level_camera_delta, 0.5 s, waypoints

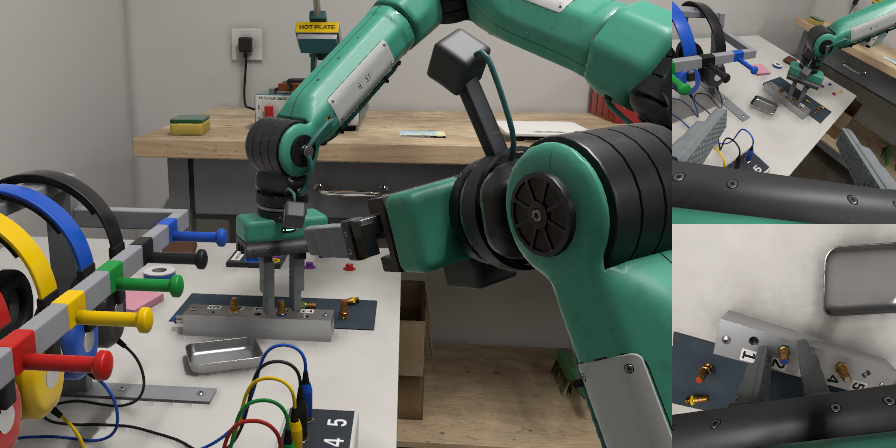R -69 342 912, -1 100 0, -92 -1 -40, 26. L 41 131 527, -43 26 86, 87 -14 48, 110. Camera 391, 0 25 97, 100 -1 0

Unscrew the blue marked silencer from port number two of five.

R500508500500500500474 L500500501500500500500
